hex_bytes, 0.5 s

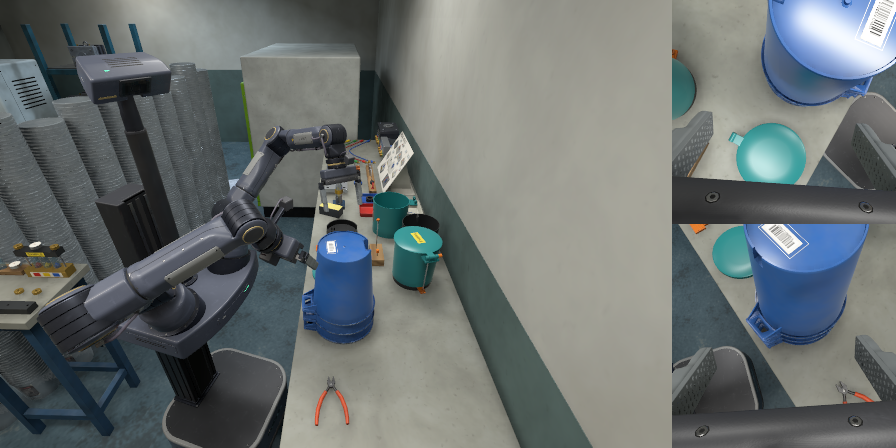R -105 509 647, 31 79 52, 86 0 -51, 110. L 24 519 938, 15 93 -34, -92 1 -39, 110. Base. Camera 908, 0 54 84, 100 0 0

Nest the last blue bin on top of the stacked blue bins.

7DD7CB7A68008008000007F97F67EE8047E8807000800800800
